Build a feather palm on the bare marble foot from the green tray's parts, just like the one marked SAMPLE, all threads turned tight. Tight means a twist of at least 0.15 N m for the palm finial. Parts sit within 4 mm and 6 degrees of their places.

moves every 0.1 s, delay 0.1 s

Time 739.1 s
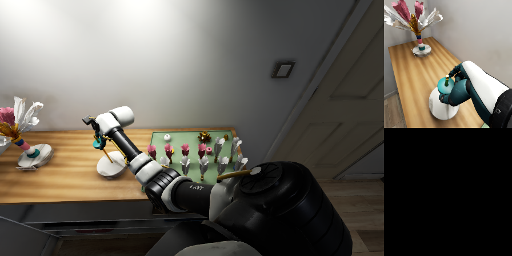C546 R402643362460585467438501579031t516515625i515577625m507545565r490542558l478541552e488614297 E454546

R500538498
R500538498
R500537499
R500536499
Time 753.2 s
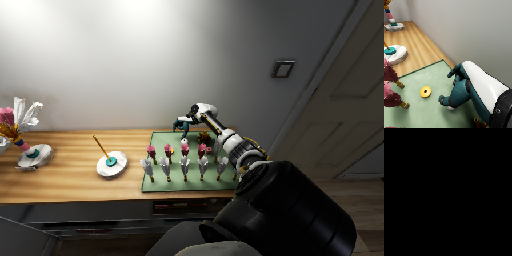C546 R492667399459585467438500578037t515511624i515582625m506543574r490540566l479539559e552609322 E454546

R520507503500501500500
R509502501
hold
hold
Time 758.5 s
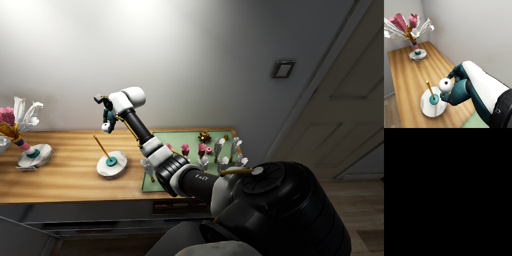C546 R410622370459585467438501579023t515520624i515571625m507544564r490541558l479541553e488609306 E454546

R488491493
R495495496
hold
R501498499
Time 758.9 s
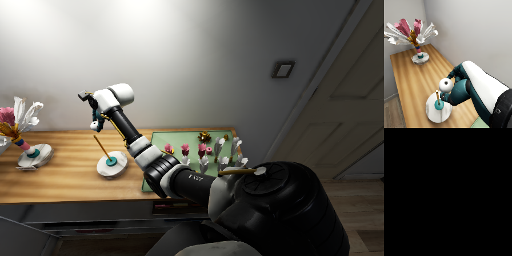C546 R405619369458585468439500579023t515520624i515571625m507544564r490541558l479541553e486607305 E454546

hold
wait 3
R499498496
R498498493
R496499488500500499500
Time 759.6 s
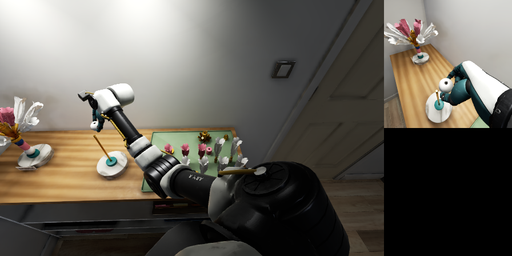C546 R405618368458585468439500579023t515520624i515571625m507544564r490541558l479541553e485608304 E454546

R495499486500500498500
R494500486
R495501488501499499500
R497503492501499499500
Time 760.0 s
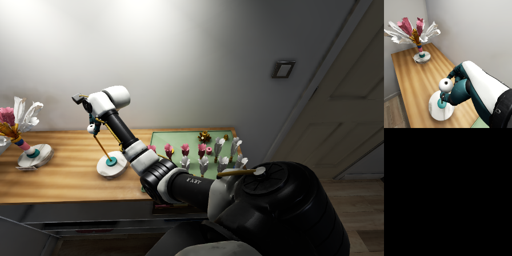C546 R403619363460586468439501579023t515520624i515571625m507544564r490541558l479541553e483608301 E454546

R499503496
R500505498
R500508498
R500514498
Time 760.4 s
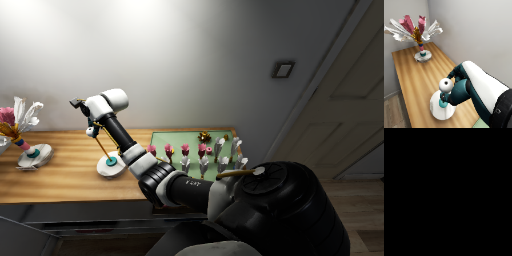C546 R403622362461586468438501579023t515520624i515571625m507544564r490541558l479541553e483609300 E454546

R500520498
R500527498
R500532499
R501536499
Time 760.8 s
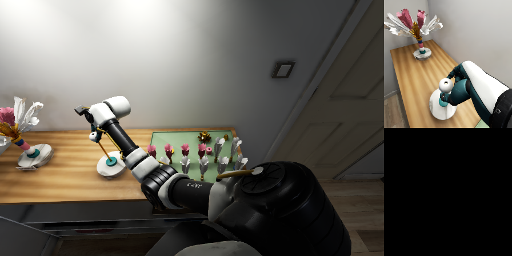C546 R402631362461586468438501579023t515520624i515571625m507544564r490541558l479541553e486612298 E454546

R501536499
R500536498
R500537498
R500536499
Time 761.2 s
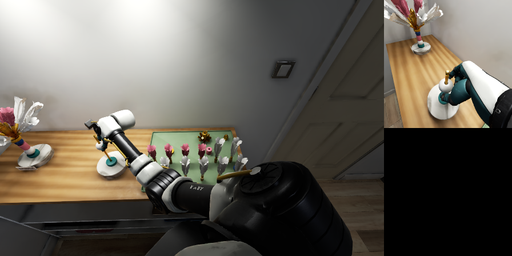C546 R402649362461586468438501579023t515520624i515571625m507544564r490541558l479541553e488614297 E454546

R501536499
R500533498
R500531498t501508499r500501499
R500524499
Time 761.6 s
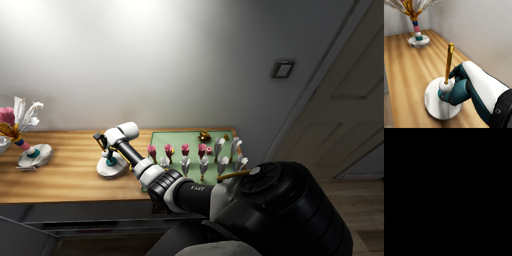C546 R403664362461586468438501579023t515520624i515571625m507544564r490542558l479541553e489614298 E454546

R500517499
R500509498
R500503498
R500500499
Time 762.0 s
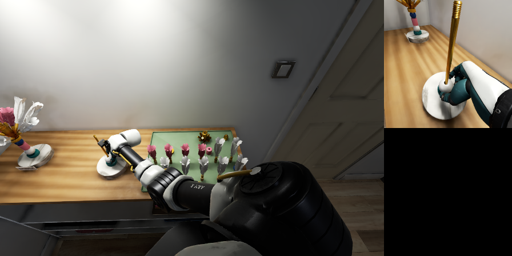C546 R403670362461586468438501579023t515520624i515572625m507544564r490542557l479541553e488614298 E454546

hold
hold
hold
R501498499t500504500i500497500
R501497499t499500500i500500501
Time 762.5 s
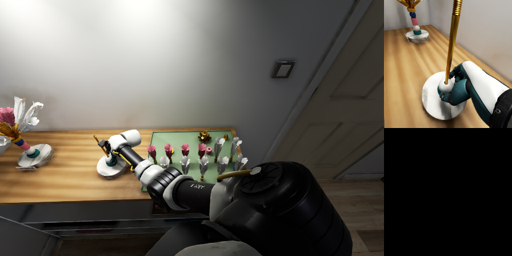C546 R403670362461586468438501579023t516520624i515572625m507544564r490542557l479541553e488614299 E454546

R502494500t500498500i500502500
R504491501t500496500i500504500
R509485505t500494500i500506499m500499502r500500502l500500502
R514481508m500499506l500499502
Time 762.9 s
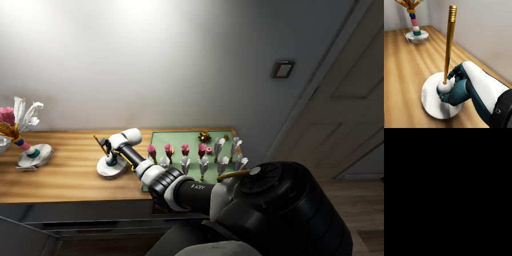C546 R405666364461586468438501579030t515515625i515577625m507544565r490542558l478541553e490615299 E454546

R523482512500498500500t500498500m500500506r500498506l501497503
R532486516499496500500i500501500m500500506l501498503
R541491520499495501500m500500505r500500504l501499503
R547496521500495501500r500500502l500500502
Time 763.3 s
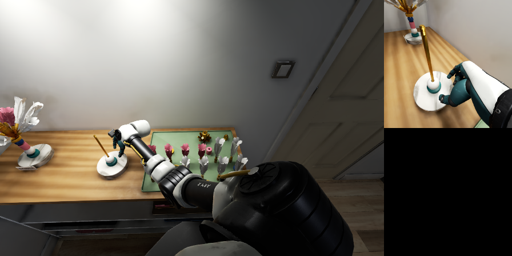C546 R420662371462586466434501575032t515514625i515579625m507543573r490541563l479539557e499618304 E454546

R551500521500495501500r500500502l500500502
R552500520499495501500
R553501518499495501500r500500502
R553501515500495501500l500500501
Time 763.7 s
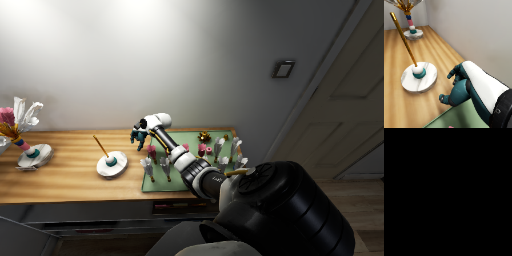C546 R439662379463585463430501571032t515514625i515579625m507543574r490540565l479539559e516619311 E454546

R554501512500495501500
R555501510500495500500
R556501507499495500500
R557501505499495500500
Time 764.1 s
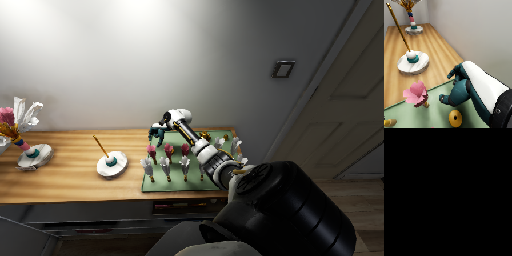C546 R461664383465585460425500566032t515514625i515579625m507543574r490541566l478539559e534617317 E454546

R556501503499495501500
R557501501500495501500
R557501500500496500500
R556500500500496500500
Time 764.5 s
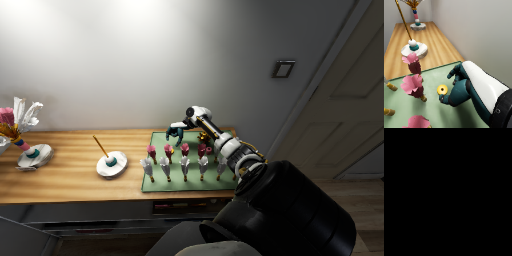C546 R485665385468585458421500561032t515514625i515579625m507543574r490541566l478539559e553612319 E454546

R556501499499496500500
R557501498499496500500
R556502497500496500500
R555503497500497500500
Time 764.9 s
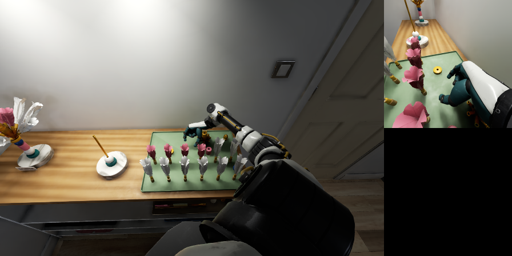C546 R509666384470584456417500556032t515514625i515579625m507543574r490541566l478539559e568603321 E454546

R551504497500497500500
R545504497
R532504497500498499500
R521502496
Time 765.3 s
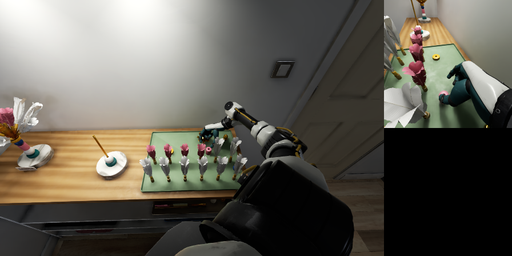C546 R528669384472585455415500553032t515514625i515579625m507543574r490541566l478539559e573597321 E454546

R509500497
R503499498500500500500
hold
hold
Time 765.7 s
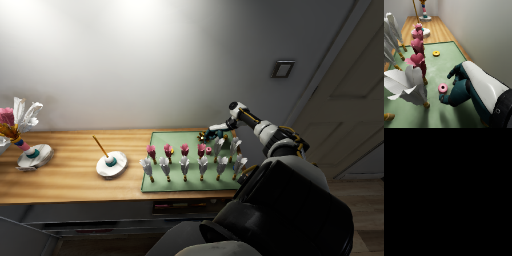C546 R530669383472585455415500553032t515514625i515579625m507543574r490541566l478539559e574596322 E454546

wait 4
R498498498
hold
hold
hold
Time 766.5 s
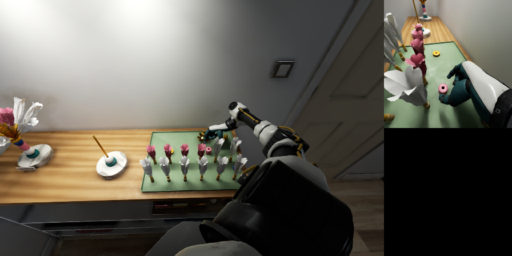C546 R530669383472585455415500553032t515514625i515579625m507543574r490541566l478539559e574596322 E454546

R499502499t500503500i500498500
R498507498t500507499i500493500m500500498r500500498l501501498
R496513497501500500500t500502500i500498500m499500500r500499500l500501500
R495517497t500506499i501494499m500500498r500500498l500501499
R495518496t500499500i500501500m500500501r500500501l500500501
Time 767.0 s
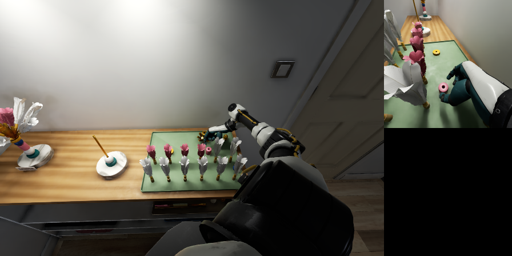C546 R529673383472585455415500553026t515518624i515575625m506543573r490540565l479539559e569600322 E454546

R496516496m500500501
R497511496
R498506496
hold
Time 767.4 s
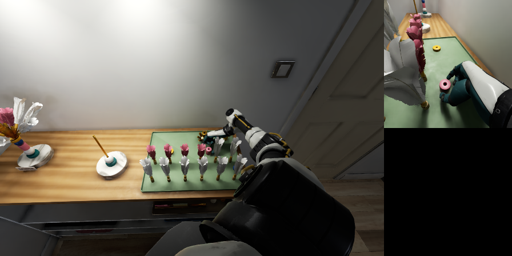C546 R528680382472585455415500553026t515518624i515575625m506543574r490540566l479539559e565603322 E454546

hold
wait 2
R499498499t500504500i500496500
hold
R499498498t500504500i500496500
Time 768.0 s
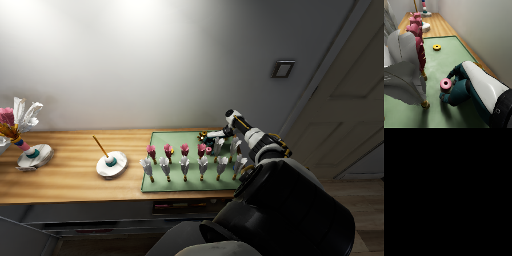C546 R528681382472585455415500553023t515521624i515573625m506543574r490540566l479539559e564603322 E454546

Rt500504500i500496500
Ri500496500
Rt500503500i500496500
Rt500503500i500496500
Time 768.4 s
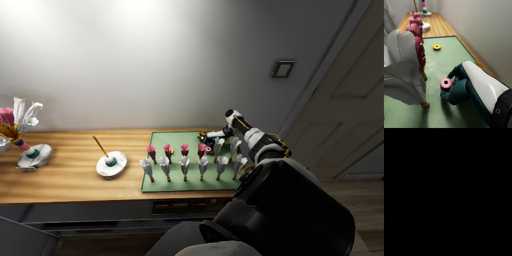C546 R528681382472585455415500553018t515524624i515570625m506543574r490540566l479539559e564603322 E454546

Rt500504500i500496500
Rt500502500i500498500
Rt500506498i500494498m500500497r500500497l500500498
R499497498l501500497
R499494498t500508498i501492498m500500497
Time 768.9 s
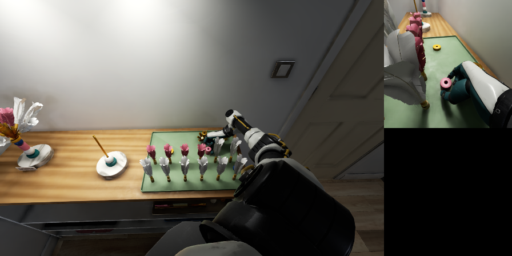C546 R528681382472585455415500553016t515525624i515568625m506543572r490540564l479539558e565603322 E454546

R497489499m500500497r500500497l501501498
R491480499m500500497l500500498
R484472498500501499500m500500497r500500497l500500498
R473466498499502499500t501507499m500500497r500500497l500500498
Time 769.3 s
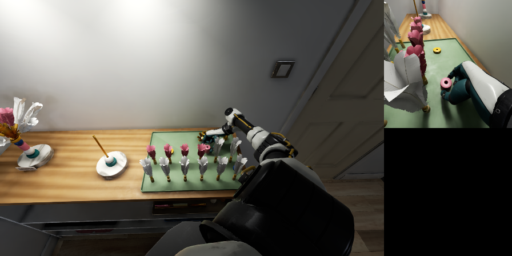C546 R524674382472585455416500553015t515525624i516568625m506543568r490540561l479540555e571601320 E454546

R463464498499502500500
R454466499499502501500m500500497r499501498l500501498
R450470499499503500500
R448473499499504500500
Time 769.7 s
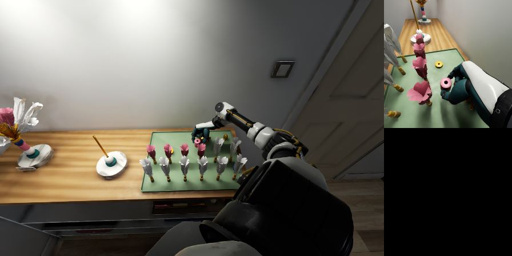C546 R504659382471584455418502557015t515525624i516567625m506543565r490541558l479541553e572600320 E454546

R448475498500504500500m500501499r500501499l500501499
R447477497500503501500
R446477496500504501500
R447477494500504500500
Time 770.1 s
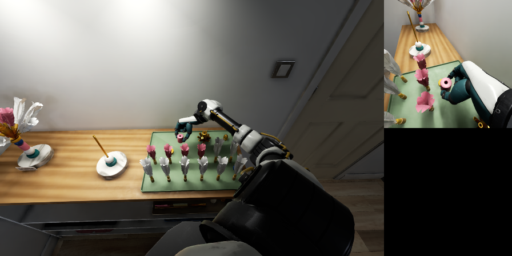C546 R485651381468584456420501561016t515525624i516567625m506544564r490542557l478541552e562607320 E454546

R447477493500504500500
R447478492501504500500
R447478491501505500500
R447477490501505500500
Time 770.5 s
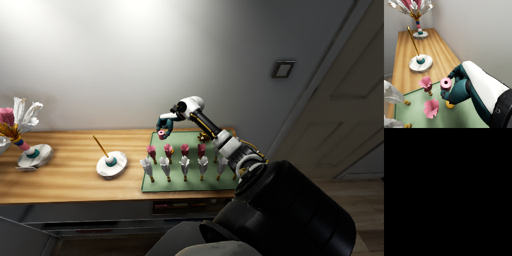C546 R460641378465584459425501566016t515525624i516567625m506544564r490542557l478541552e544615318 E454546

R448477490500505500500
R449477489500504500500
R448477489501504500500
R448477488501505500500
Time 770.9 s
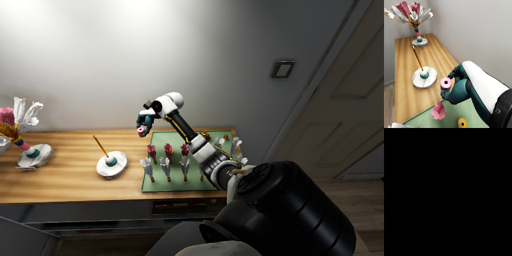C546 R441634375463584461429501570016t515525624i516567625m506544564r490542557l478541552e521618314 E454546

R449476488501506500500
R450476487501505500500
R450476487501505500500
R453477487501505500500
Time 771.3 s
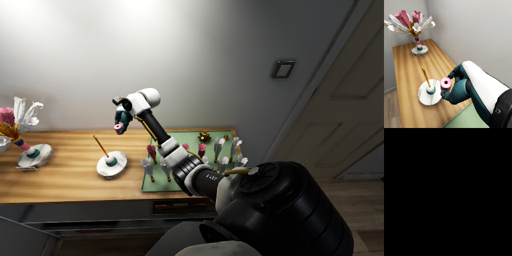C546 R418623370460585465435500576016t515525624i516567625m506544564r490542557l478541552e499614309 E454546

R459479489501504500500
R469484491501503500500
R481490494501502500500
R491494496
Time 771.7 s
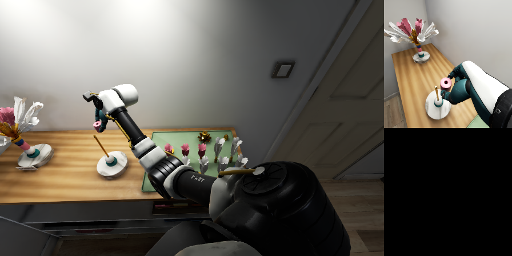C546 R407618367459585468438500578016t515525624i516567625m506544564r490542557l478541552e487609305 E454546

R497496498500501500500
hold
hold
hold
hold
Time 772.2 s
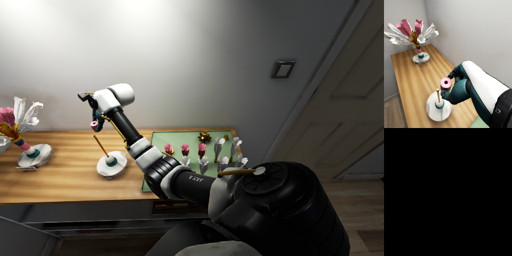C546 R406618367458585468439500579016t515525624i516567625m506544564r490542557l478541552e486608305 E454546

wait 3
R502499499
hold
hold
R500498498
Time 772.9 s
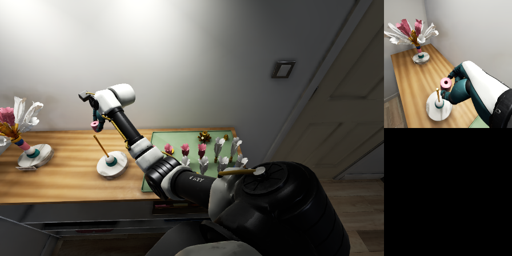C546 R406618367458585468439500579016t515525624i516567625m506544564r490542557l478541552e486608305 E454546

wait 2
R498498496
R496498493
R494499489
R493500487
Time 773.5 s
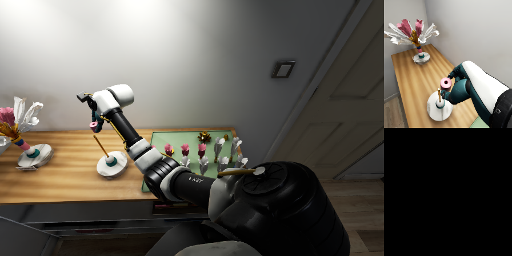C546 R405618364458585468439500579016t515525624i516567625m506544564r490542557l478541552e485609303 E454546

R493501488499500499500
R495502491
R497503494
R500506497
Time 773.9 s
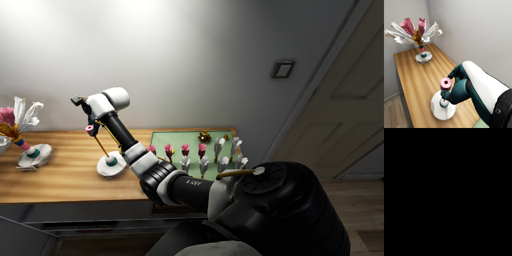C546 R403620362459585467439501579016t515525624i516567625m506544564r490542557l478541552e484609300 E454546

R501509499
R501513499
R500521498
R500528498
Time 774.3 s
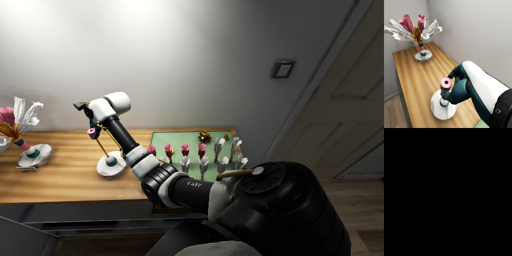C546 R403626362459585467439501579016t515526624i516568625m506544564r490542557l478541552e485611299 E454546

R500535498
R500537498
R500539498
R501539498
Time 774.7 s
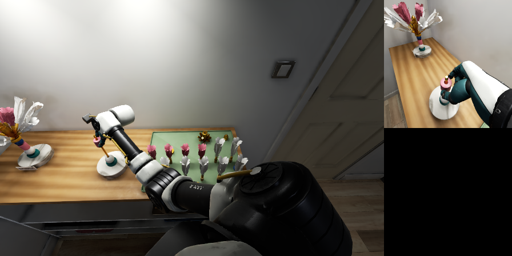C546 R403644362459585467438501579015t515526624i516568625m506544564r490542557l478541552e488614297 E454546

R501538498
R500535498
R500529498
R500520498
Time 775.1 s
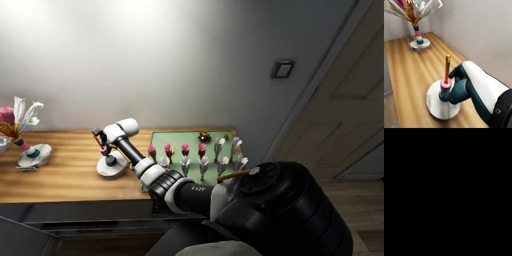C546 R403656362459585467439501579015t515526624i515568625m506544564r490542557l478541552e489615297 E454546

R500511498
R500505498
hold
hold
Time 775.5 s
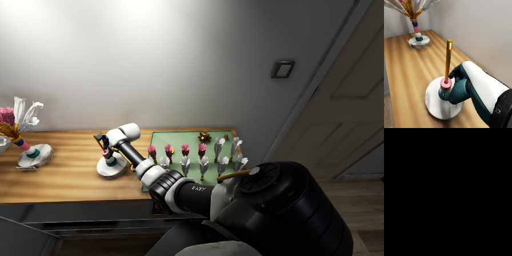C546 R403660362459585467439501579015t515526624i515568625m506544564r490542557l478541552e489615297 E454546

hold
R501498499t501503499i500496499
R501497499t499500500i500499500
R502495500t500498500i500502500
R504491502t500496500i500504500
R508484505t500490500i500509500m500499503r500500502l500500502
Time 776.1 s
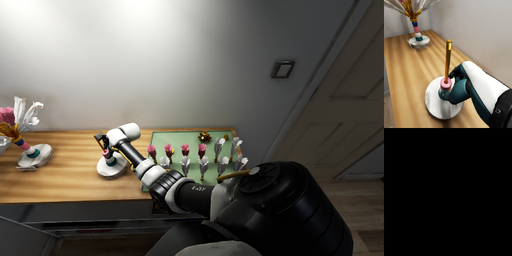C546 R403659362459585467439501579018t515524624i515570625m506544564r490542557l478541552e490616297 E454546

R513480507m500499506r500498503l501498503
R521477510501503500500t500494500m500500506r500499506l500499503
R528477513500505500500m500500506l501497504
R538479515500507500500m500500504r500500504
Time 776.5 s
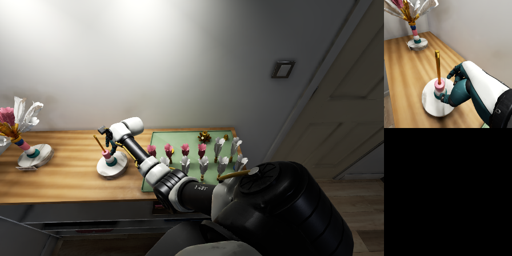C546 R410652366458585469441501581030t515516624i515578625m506544570r490540562l478540555e495618299 E454546

R544482516500508500500m500500503l501499503
R549485517500508500500m500500502r500500502
R549485517500508500500
R545487515500508500500l500500501
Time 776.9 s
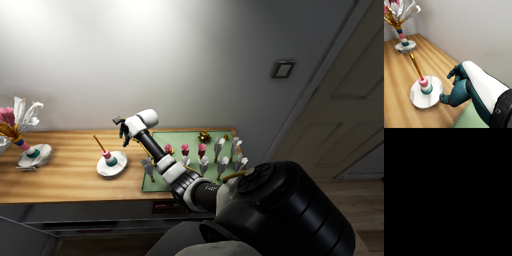C546 R428645374455585473450501587030t515515624i515578625m506544574r490540565l479539558e510623302 E454546

R539489512500507499500r500500501l500500501
R529491508500505499500
R519493505500503500500
R508496501500502500500
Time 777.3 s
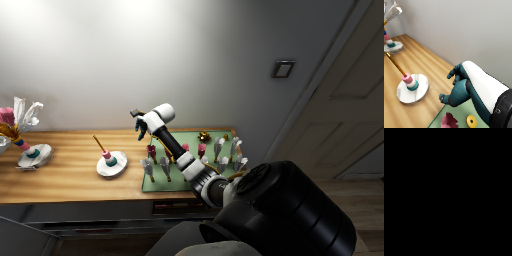C546 R443641379453585478458501591030t515515624i515578625m506543574r490540566l479539559e521625304 E454546

R502498500
hold
hold
hold
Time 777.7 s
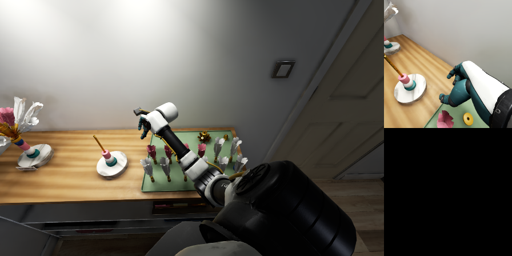C546 R444641379453585478460501592030t515515624i515578625m506543574r490540566l479539559e522625305 E454546

hold
B497499496
B489495485
B478489470
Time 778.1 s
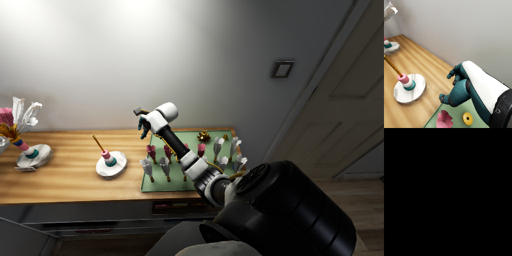C546 R445641379453586478460501592030t515515624i515578625m506543574r490540566l479539559e524625304 E454546

B469484457
B463482449
R504497498 B462482449
B466485455
